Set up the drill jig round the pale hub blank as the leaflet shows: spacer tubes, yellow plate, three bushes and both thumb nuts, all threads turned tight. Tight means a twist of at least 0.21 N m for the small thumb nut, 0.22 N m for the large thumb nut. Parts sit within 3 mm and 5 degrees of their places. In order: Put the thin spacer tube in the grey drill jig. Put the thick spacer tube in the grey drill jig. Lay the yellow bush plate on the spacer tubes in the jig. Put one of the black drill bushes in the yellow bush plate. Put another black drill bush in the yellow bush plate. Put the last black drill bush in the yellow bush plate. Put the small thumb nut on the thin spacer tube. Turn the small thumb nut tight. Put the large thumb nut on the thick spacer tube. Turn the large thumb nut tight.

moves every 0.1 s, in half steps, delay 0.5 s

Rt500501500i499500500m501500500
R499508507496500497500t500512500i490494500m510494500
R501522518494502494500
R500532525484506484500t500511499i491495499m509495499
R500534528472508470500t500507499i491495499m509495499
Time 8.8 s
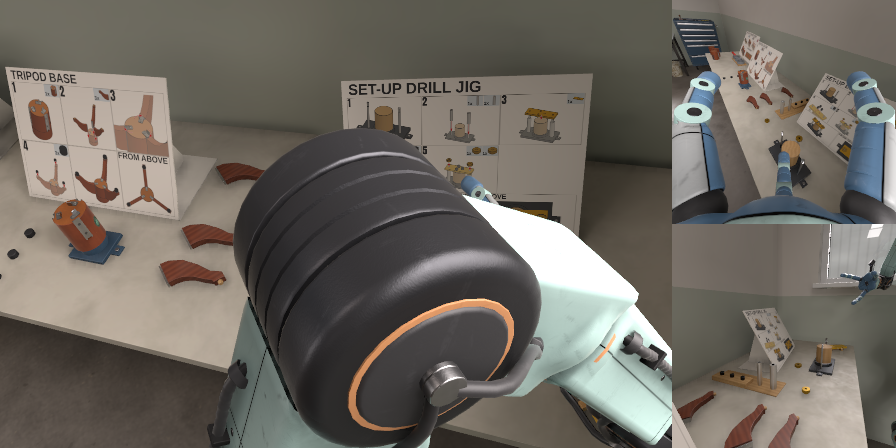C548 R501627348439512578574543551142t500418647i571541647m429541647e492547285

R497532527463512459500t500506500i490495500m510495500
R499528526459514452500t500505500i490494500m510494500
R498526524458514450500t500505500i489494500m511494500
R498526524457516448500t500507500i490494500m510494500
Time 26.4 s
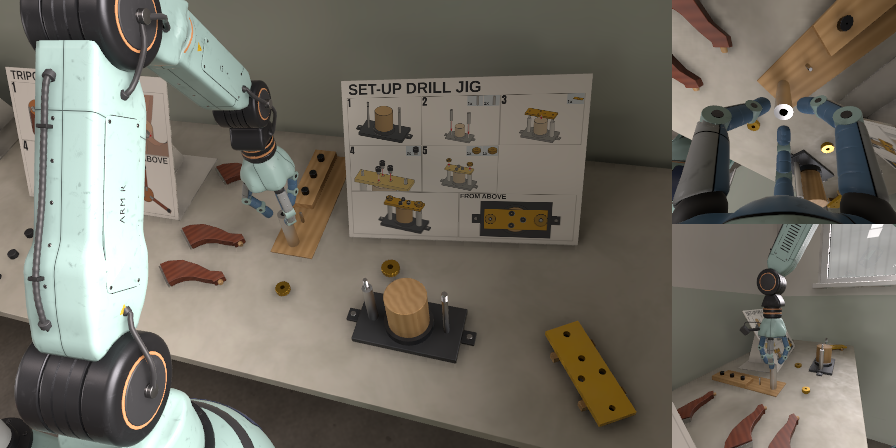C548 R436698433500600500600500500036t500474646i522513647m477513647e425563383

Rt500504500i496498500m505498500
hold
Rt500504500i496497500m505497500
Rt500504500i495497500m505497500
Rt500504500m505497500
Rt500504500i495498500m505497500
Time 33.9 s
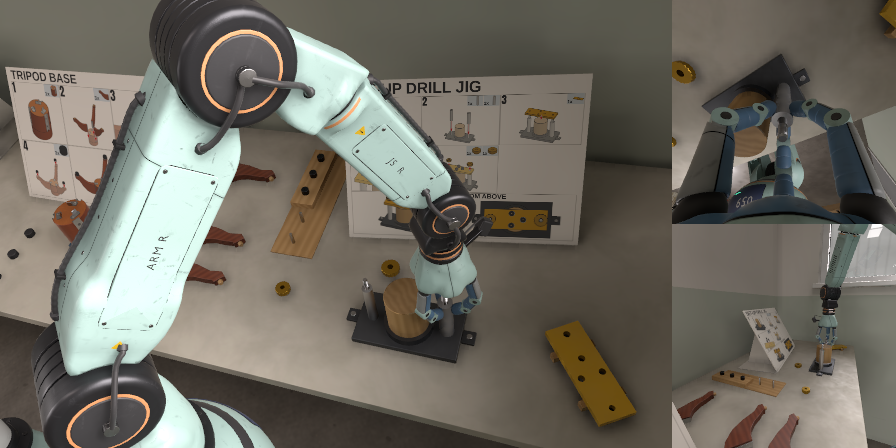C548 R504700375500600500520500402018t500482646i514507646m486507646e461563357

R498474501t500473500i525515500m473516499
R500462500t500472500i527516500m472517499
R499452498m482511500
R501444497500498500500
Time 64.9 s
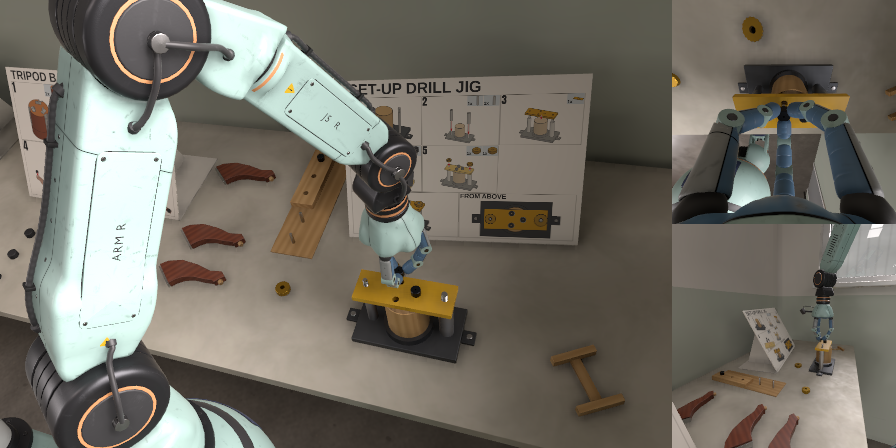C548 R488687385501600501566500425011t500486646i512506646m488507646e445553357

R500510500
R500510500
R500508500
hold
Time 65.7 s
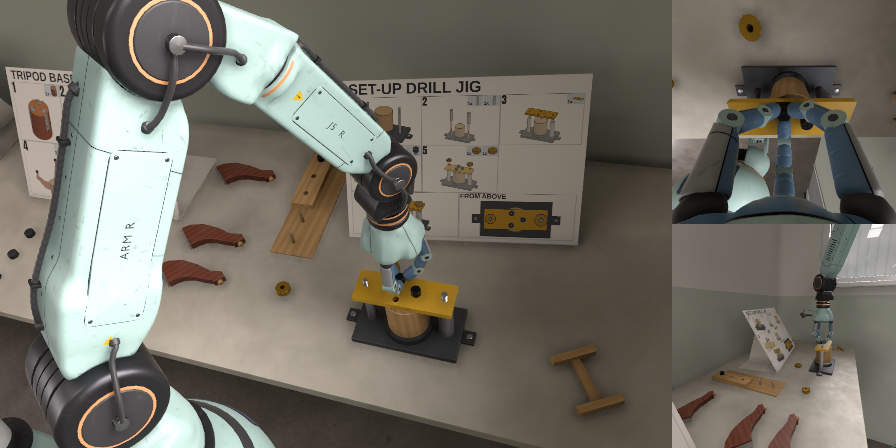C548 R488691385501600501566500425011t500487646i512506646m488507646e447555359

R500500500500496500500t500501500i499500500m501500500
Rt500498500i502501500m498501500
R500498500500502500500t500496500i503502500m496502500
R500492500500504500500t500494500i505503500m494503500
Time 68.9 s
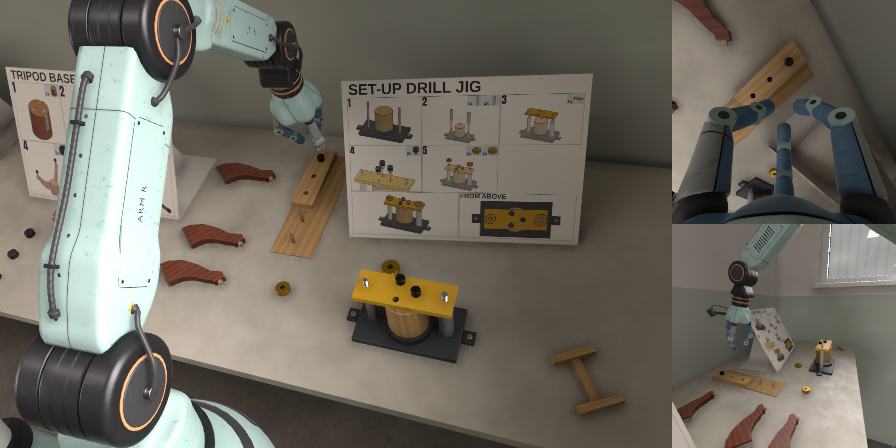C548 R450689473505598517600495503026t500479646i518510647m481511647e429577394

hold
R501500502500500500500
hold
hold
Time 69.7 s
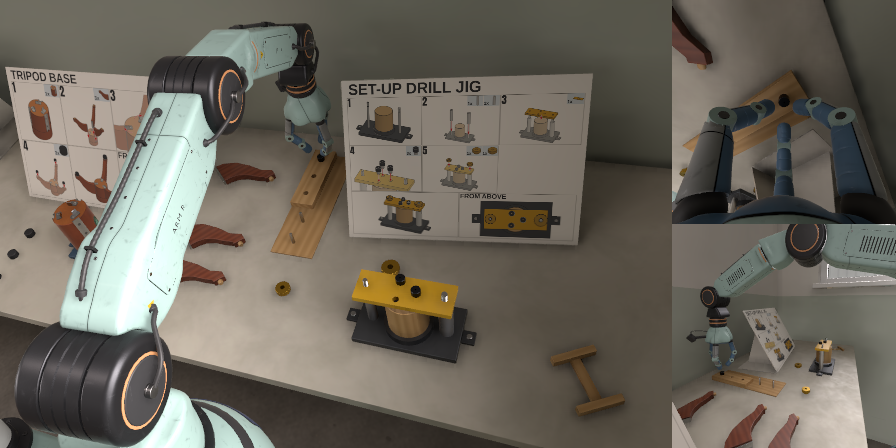C548 R450708486500600500599500513026t500479646i518510647m481511647e431609408

R500512500
hold
R500500500
hold
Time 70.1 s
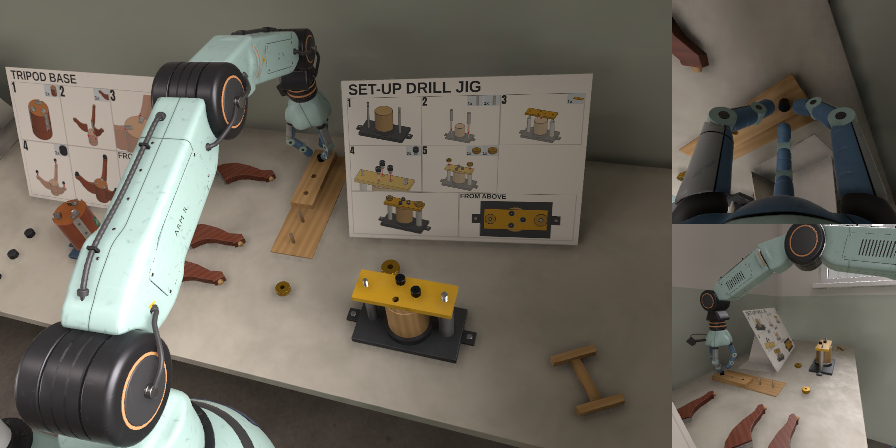C548 R449712486500600500599500513026t500479646i518510647m481511647e431612409

Rt500504500i495498500m505497500
hold
Rt500504500i495498500
Rt500504500i495497500m505497500
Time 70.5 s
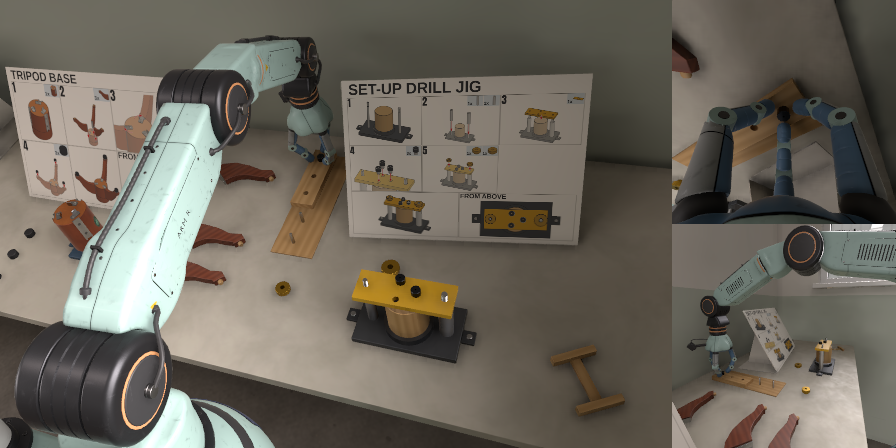C548 R449715486500600500599500513026t500479646i518510647m481511647e431615409

Rt500504500i496497500m505497500
Rt500504500i495497500m505497500
Rt500502499i497498498m504498498
Rt500505497i493496495m508496495
Rt500508495i489493492m511493492
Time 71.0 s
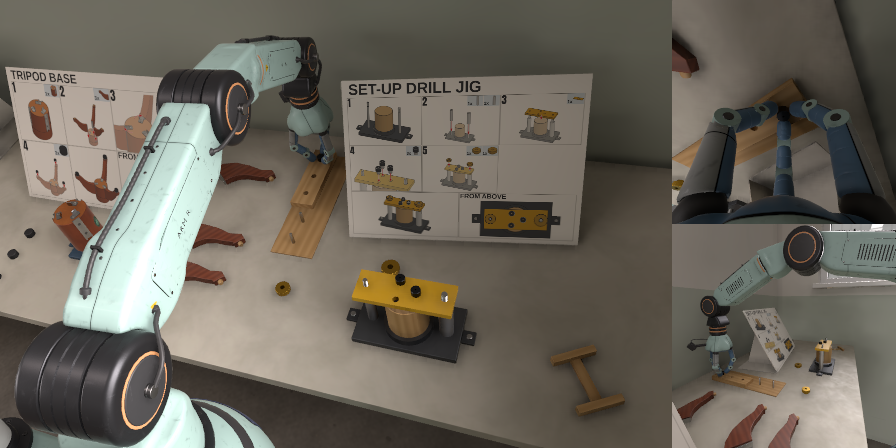C548 R449715486500600500599500513016t500483646i513508647m486508647e431615409

hold
Ri489494494
R500498500m510494494
R500494500i490495495
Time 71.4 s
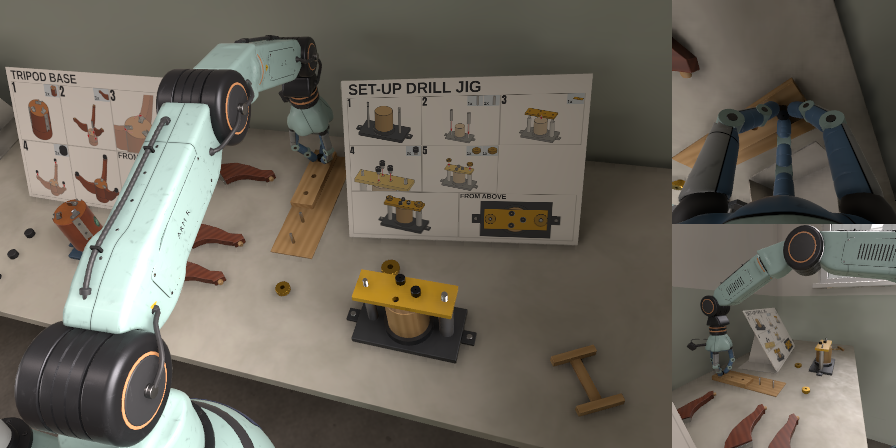C548 R450715486500600500599500513013t500485647i512507647m488507648e431614409

R500484500
R499474498
R500458496502502499500
R500442488506504499500
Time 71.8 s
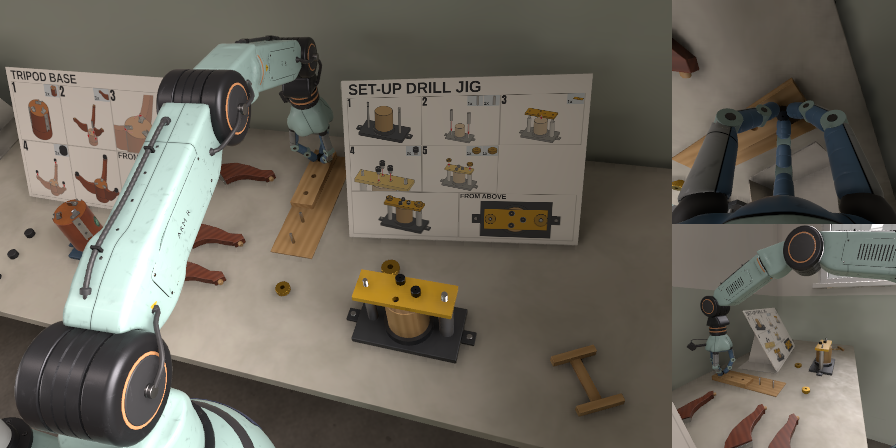C548 R449715486500600500599500513011t500485646i511506646m488506646e431615409

R500426468514506497500
R504418445522510494500
R504420426531512494500
R506426414536512494500
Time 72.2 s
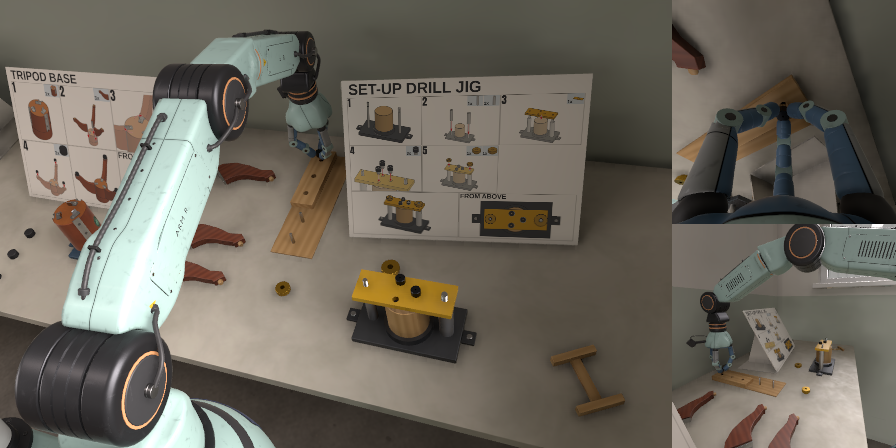C548 R449711486500600501599500513011t500485646i511506646m488506646e431612409

R511432402533512493500
R516436399528512493500
R523440402516512496500
R526446407505512497500
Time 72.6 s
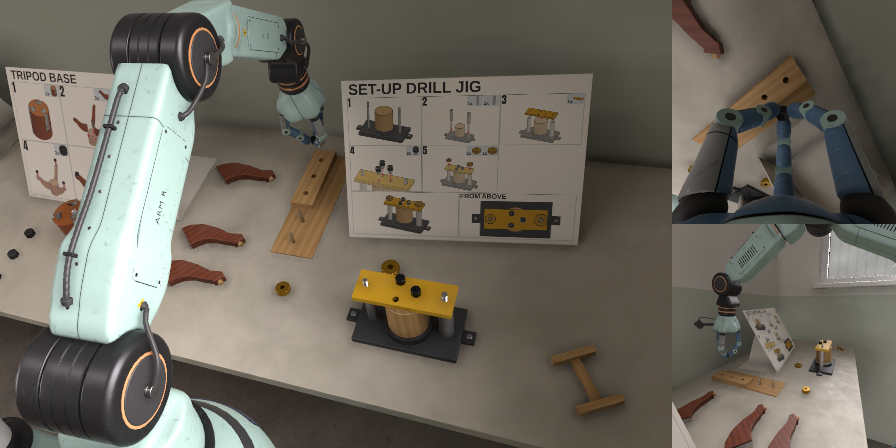C548 R450695478504599514600495506011t500485646i511506646m488506646e430588401

R523458427500510500500
R517472449497508502500
R510486474
hold
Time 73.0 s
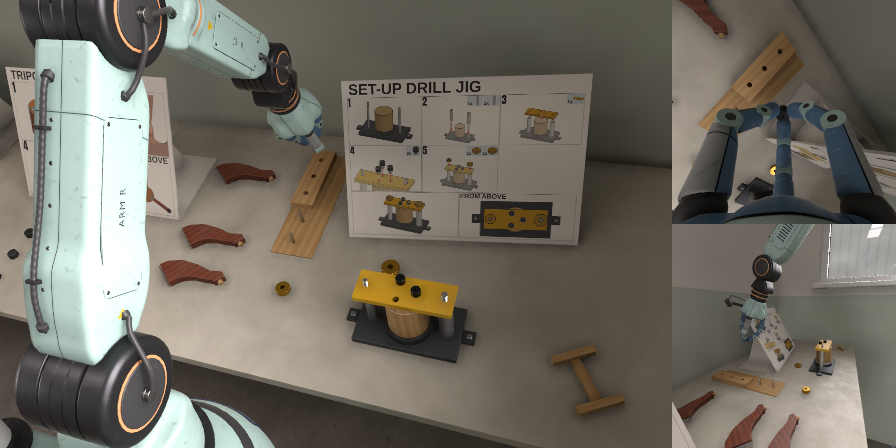C548 R453679458512592537599489495011t500485646i511506646m488506646e428561379

R500502500
hold
Ri490493495
B492496500
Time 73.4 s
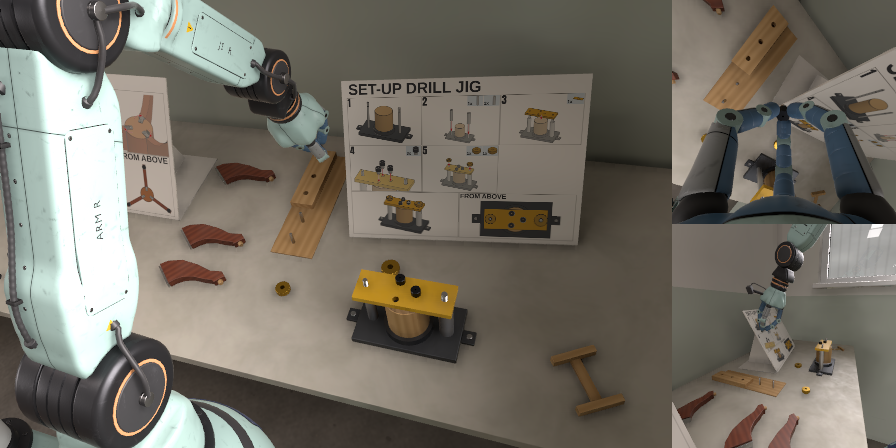C548 R458670444514592538599489488011t500485646i511506646m488506646e426550364

B478490500
B465485500
B459482499
B462483499
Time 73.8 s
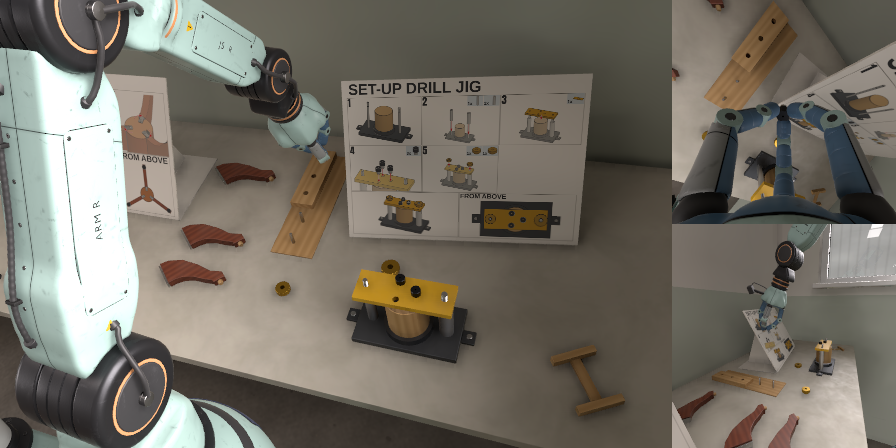C548 R458670444514592537599490488011t500485646i511506646m488506646e426550364

B473487500
B488494500
hold
hold
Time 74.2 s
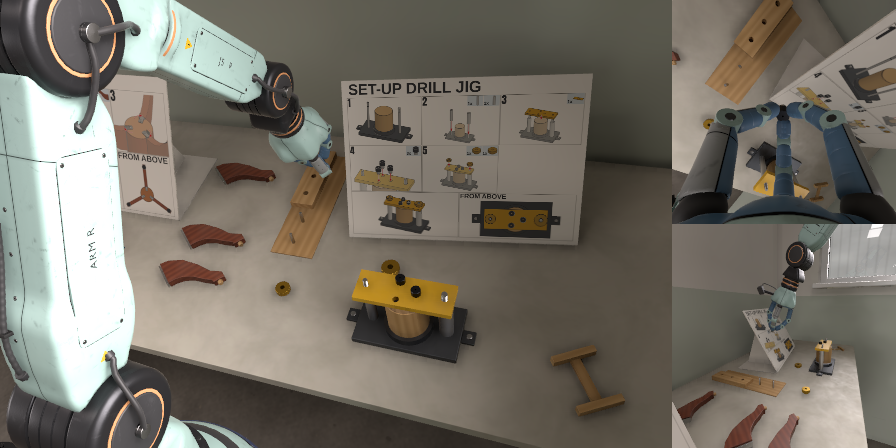C548 R459670432514592537599490488011t500485646i511506647m488506646e427550355

hold
hold
hold
hold
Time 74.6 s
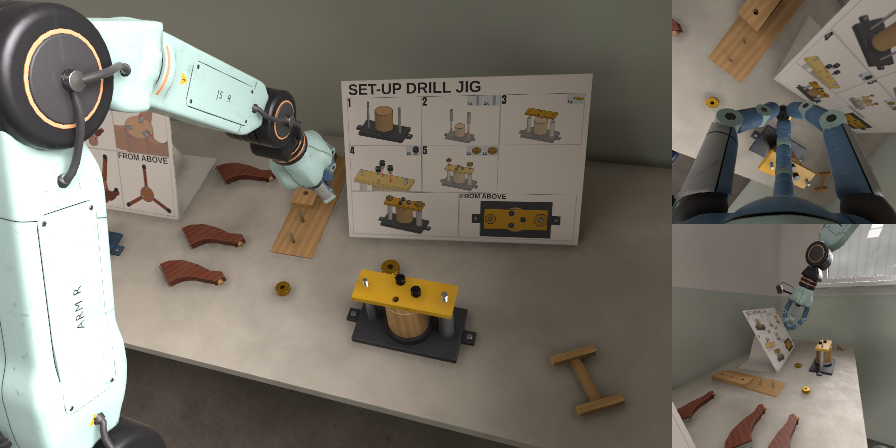C548 R461670420514592537599490488011t500485646i511506647m488506646e428550341

hold
R514494480500502500500
R531488457500504500500
R547486432499508498500
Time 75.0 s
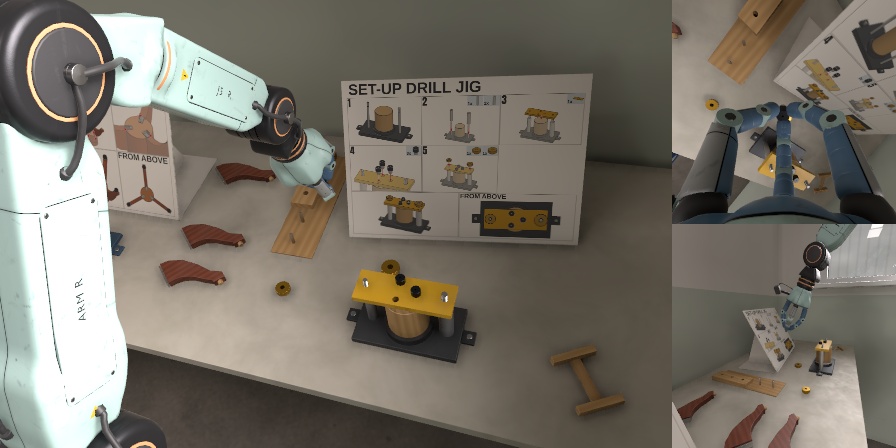C548 R461670422514592537599490488011t500485646i511506647m488506646e428550342

R555490414495512496500
R557502406485514502500
R556516404475516509500
R554530408468516516500
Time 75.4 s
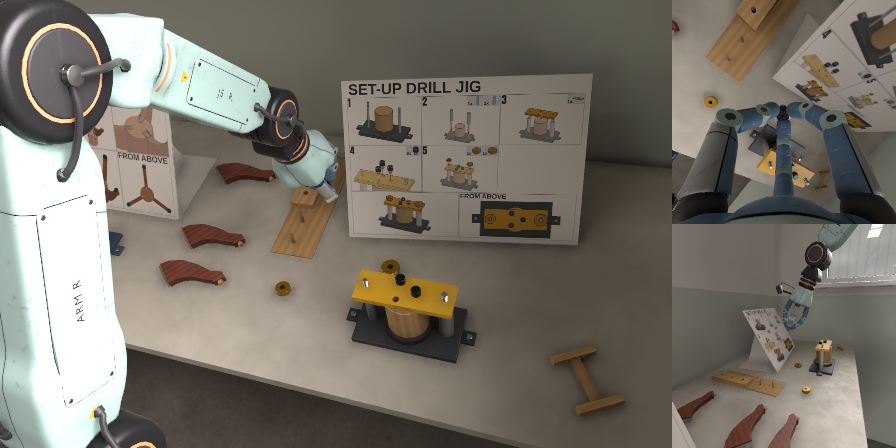C548 R463669419515592537599489487011t500485646i511506647m488506646e428549341

R548540413465514520500
R541552422468514520500
R533560433474512519500
R522558458482508513500t500508496i490494494m509494495
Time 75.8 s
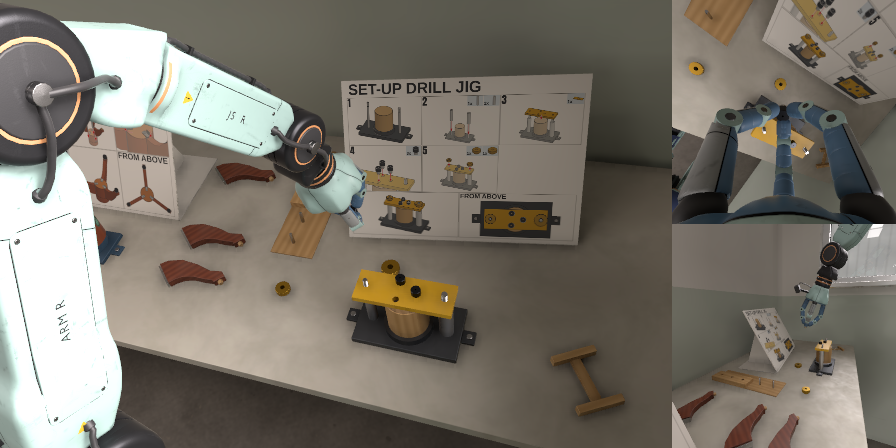C548 R474669400517594529597489479011t500485646i511506647m488506646e429546333

R510548481491504505500
R503528494
hold
hold
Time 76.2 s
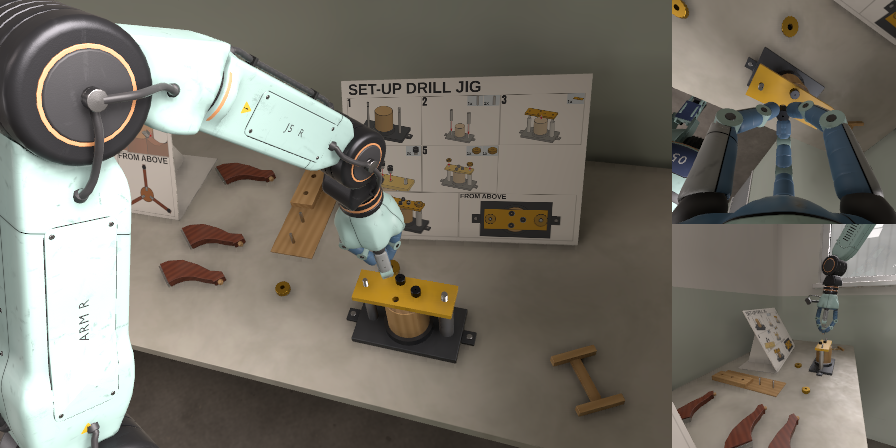C548 R483678381504600506596498471011t500485646i511506647m488506646e438549336

hold
hold
R500502500
R501506502
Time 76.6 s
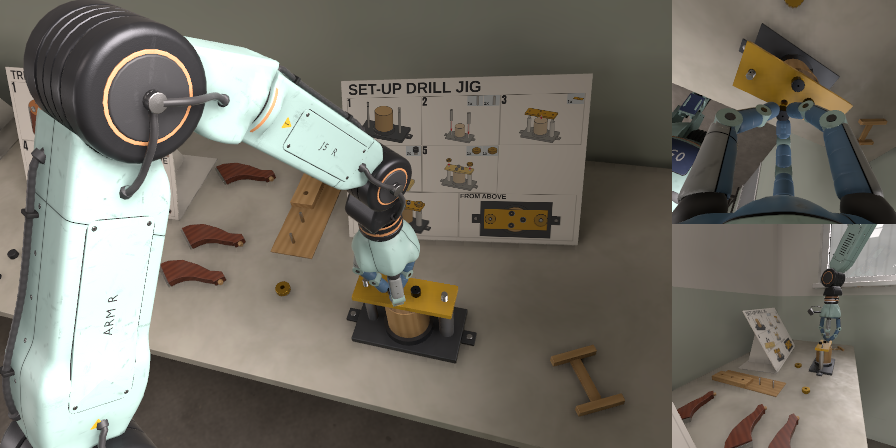C548 R485687377500600500595500468011t500485646i511506646m488506646e445555341

R503508501
R503508501
R501508502
R501508502
R500510500
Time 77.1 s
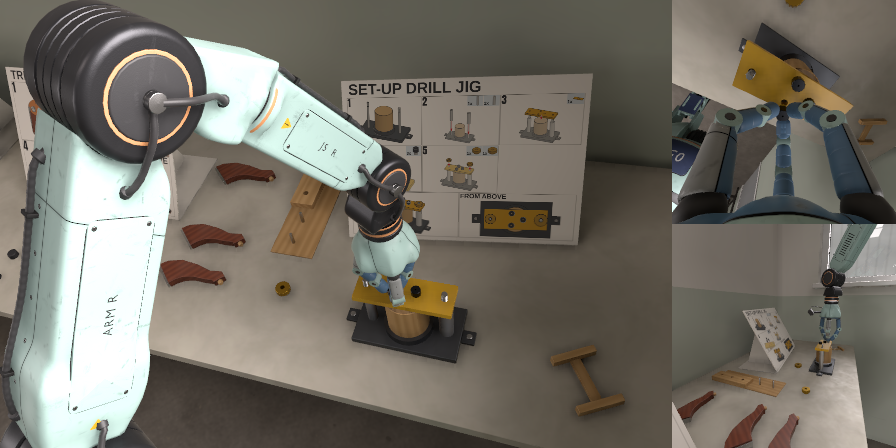C548 R485687377500600500595500468011t500485646i511506646m488506646e445555341

R500510500
R500510500
R500510500
hold
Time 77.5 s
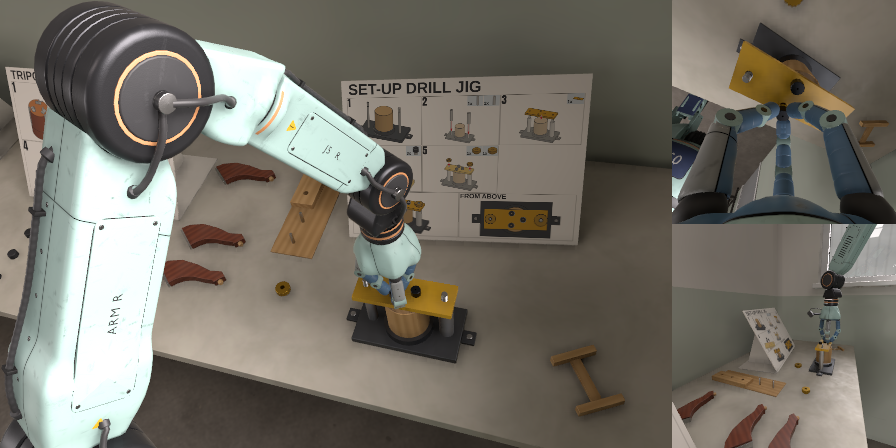C548 R486689377500600500595500468011t500485646i511506646m488506646e446556342

hold
R500500500
hold
Rt500507497i493495495m507496496
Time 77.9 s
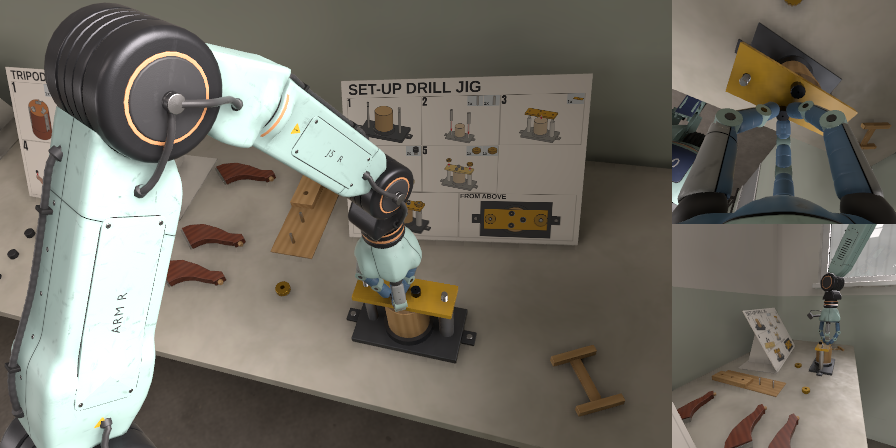C548 R486691377500600500595500468011t500485646i511506646m488506646e447557343

R500500500500498500500t500502499i497498499m502499499
R500500500500496500500t500499500i501501500m499500500
R500498500500500500500t500497500i503501500m497501500
R500496500t500495500i504502500m496502500
R500492500500502500500t500485500i515508500m487508500
R500486500t500489500i512507500m489507500
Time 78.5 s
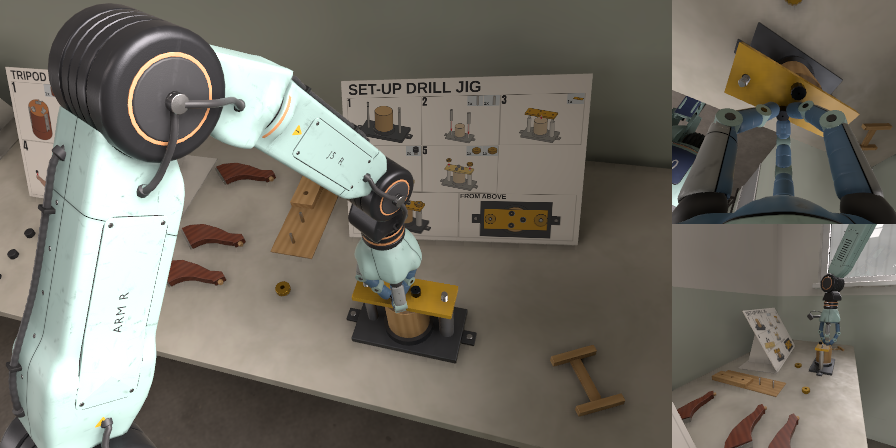C548 R486692377500600500595500468011t500485646i511506646m488506646e448557343

R500476500
R499466498500498500500t500499500
R493454499500488500500m499501500
R483446503501476497500
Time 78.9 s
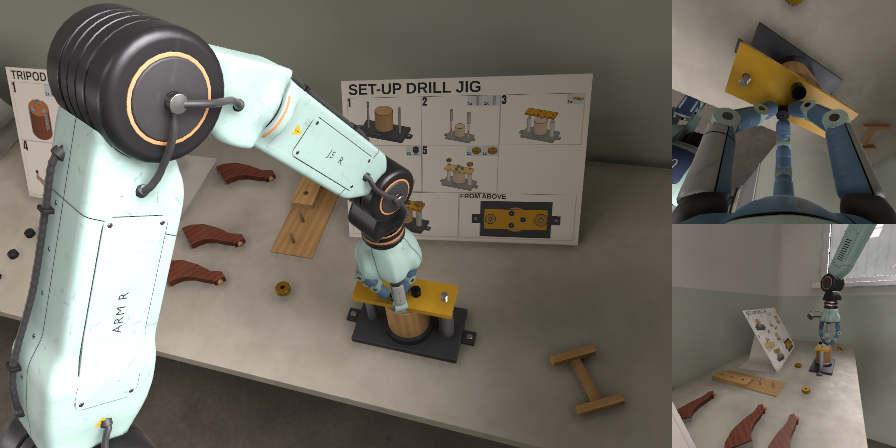C548 R486691377500600500595500469017t500482646i513507646m485507646e447557343

R461454508507456492500
R438470512510440490500
R427488514509430488500
R428502515508426486500
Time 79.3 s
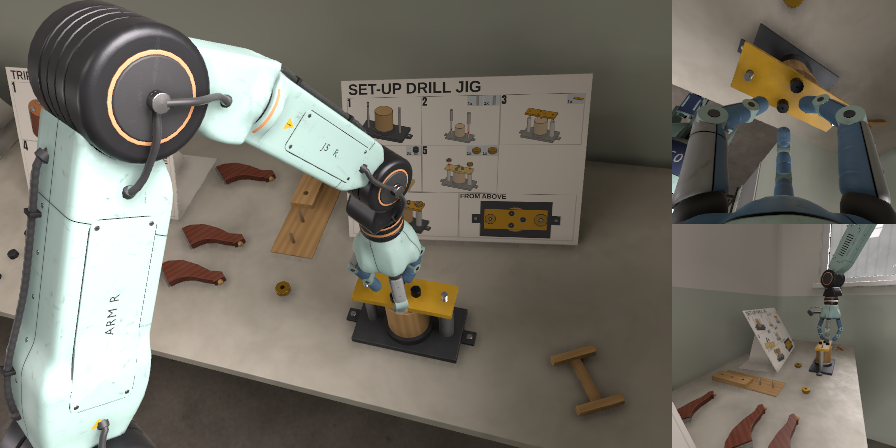C548 R486686377500600500595500469041t500471646i525514646m475514646e445554340

R432510518507424487500
R432514518503422489500
R435516519500422488500
R440518520499424489500
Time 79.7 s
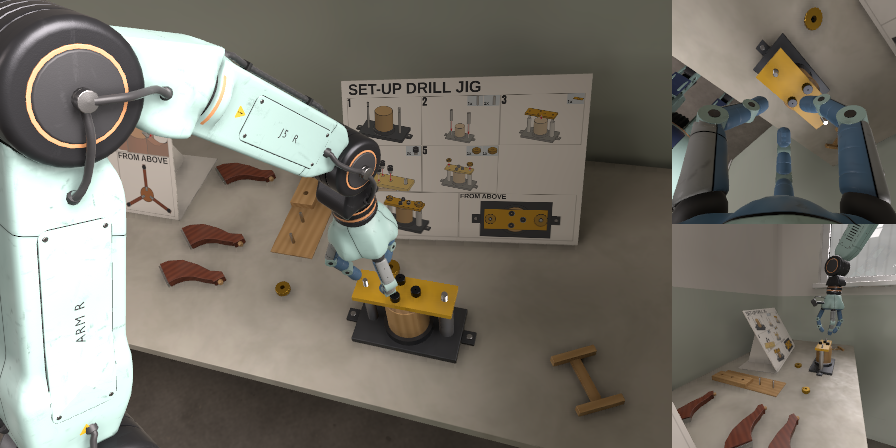C548 R478677379505600506600495500042t500471646i525514646m475514646e435548334

R444522523495424491500
R446524526493424492500
R448528529493424492500
R451532532492424493500
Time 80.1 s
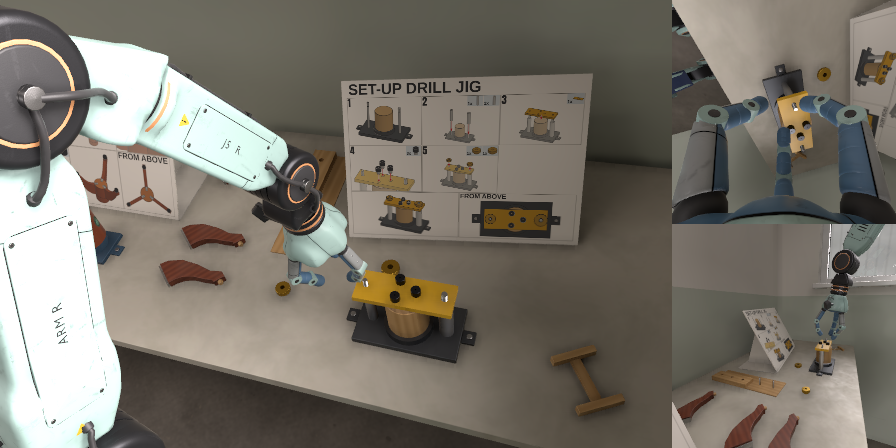C548 R463678383509599515583484554042t500471646i525514646m475514646e428545331

R456536536490424494500
R458540540488424495500
R460544543486424496500
R461550545485424497500
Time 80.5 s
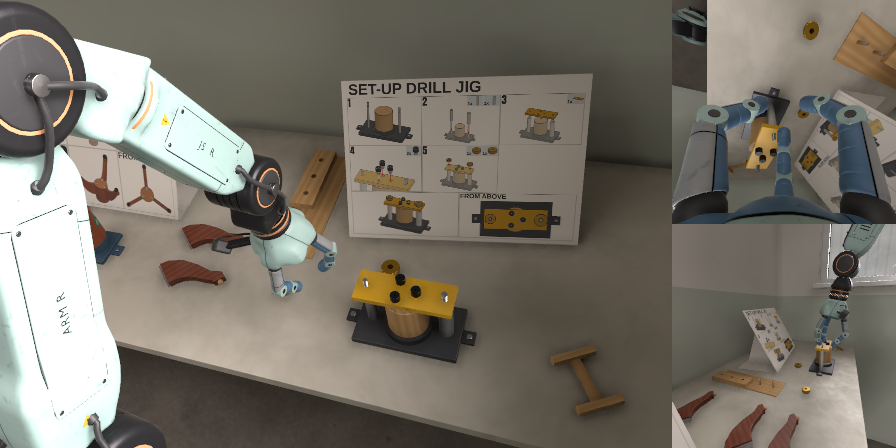C548 R450683387508598516538482591042t500471646i525514646m475514646e426546335

R468558541486430499500
R476562534487440501500
R487554521492460502500
R494544510497478502500
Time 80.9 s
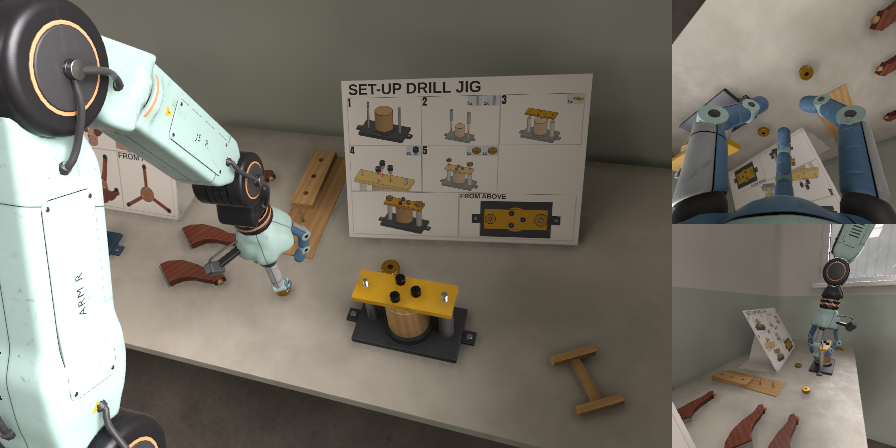C548 R440690395504599512481489597042t500471646i525514646m475514646e426552346

R498524501
hold
hold
hold
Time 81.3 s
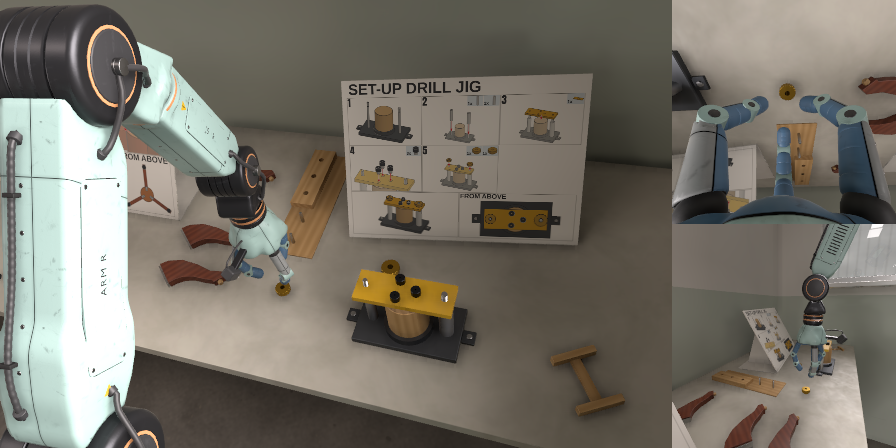C548 R433703403501600502434499575042t500471646i525514646m475514646e425563361

R502524499
R503546498
R502546499
R500532500
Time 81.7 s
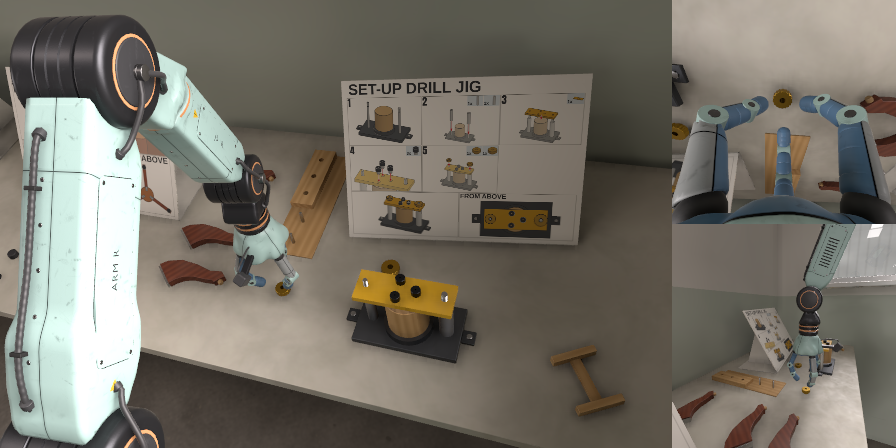C548 R432709404500600500427500568042t500471646i525514646m475514646e426568366

R500516500
hold
hold
Rt500504500i496498500m504498500
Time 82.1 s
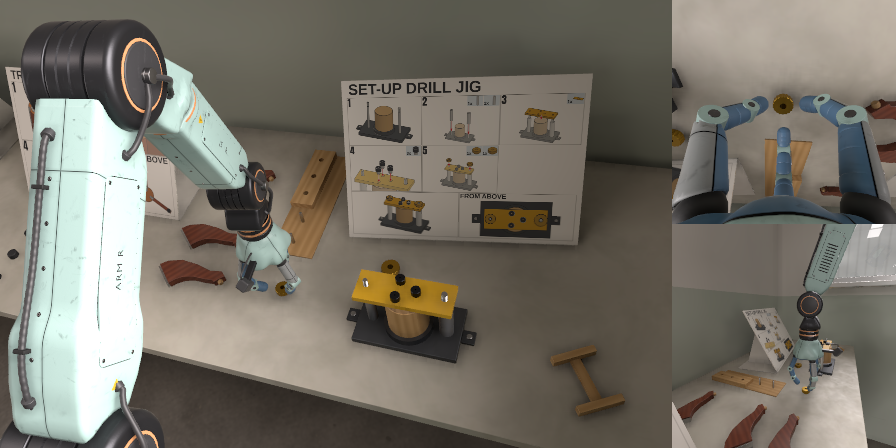C548 R432714404500600500427500568042t500471646i525514646m475514646e427571369

hold
Rt500504500i496498500m504498500
Rt500504500i496498500m504498500
Rt500504500i496498500m504498500
Rt500504500i496498500m504498500
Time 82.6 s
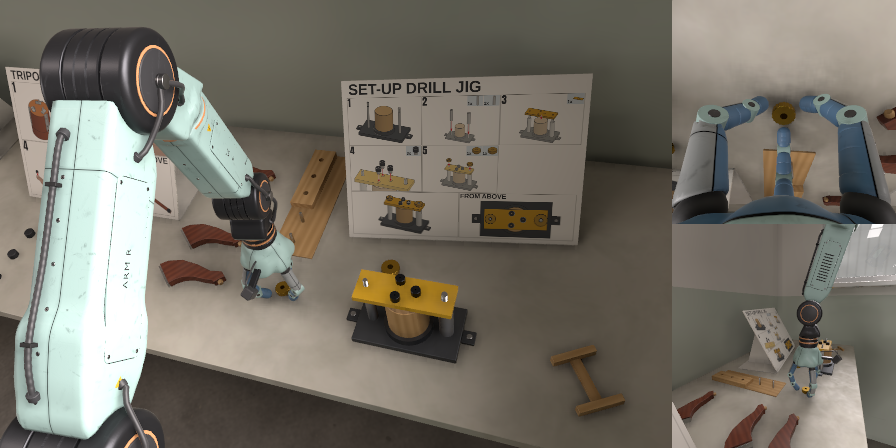C548 R432718404500600500427500568042t500471646i525514646m475514646e427574371

Rt500504500i496498500m504498500
Rt500504500i496498500m504498500
Rt500499500i498499500m504497500
Rt500503499i496498498m504497498
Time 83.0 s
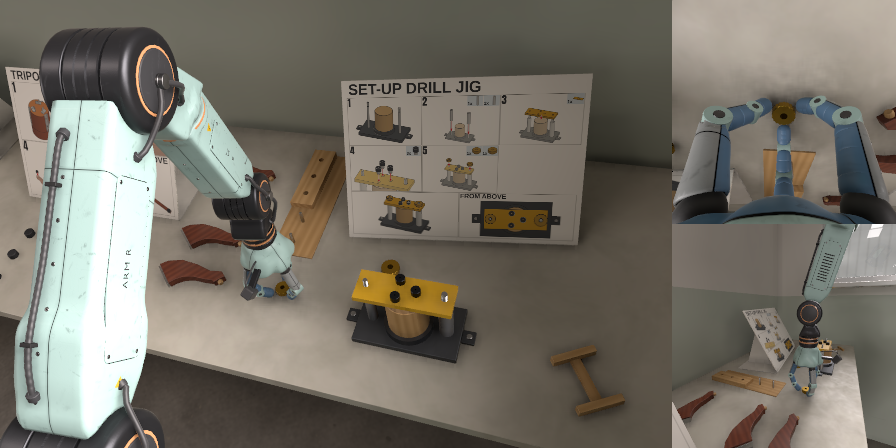C548 R432718404500600500427500568032t500476646i521512646m479512646e427574371

Rt500507497i491495495m509495495
hold
Rm508496496
R500498500i493496497
R500494500
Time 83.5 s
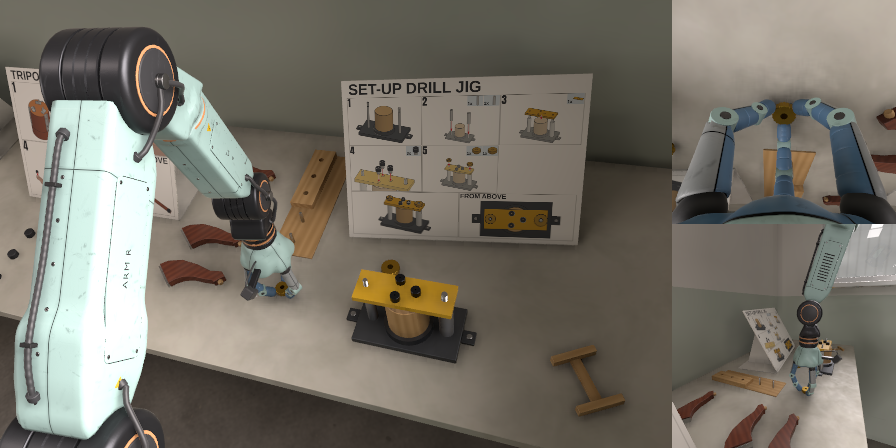C548 R432718404500600500427500568024t500480647i517510647m483510647e427574371

R500486500
R500480500500498500500
R501468497502494499500i492496496m508495496
R502452495503488498500
